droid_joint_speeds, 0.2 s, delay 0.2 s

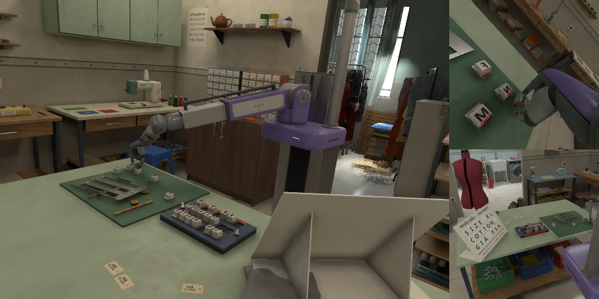R joints 27 77 179 -32 -53 60, 672 -389 33, 0 0 -100, 31 -95 0, 13, tips 15 25 122, 15 70 123, 7 36 87, -8 31 78, -18 32 70. Torso joints 668. Base. Camera 1357 857 518, -68 -68 -27, -72 69 8

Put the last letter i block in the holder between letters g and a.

[0.00, 0.00, 0.000, 0.00, 0.00, 0.00, 0.93, 0.000, 0.005, 0.000, 0.006, -0.036, 0.000, 0.000, 0.000, 0.000, 0.000, 0.000, 0.000, 0.000, 0.000, 0.000, 0.000, 0.000, 0.000, 0.00]
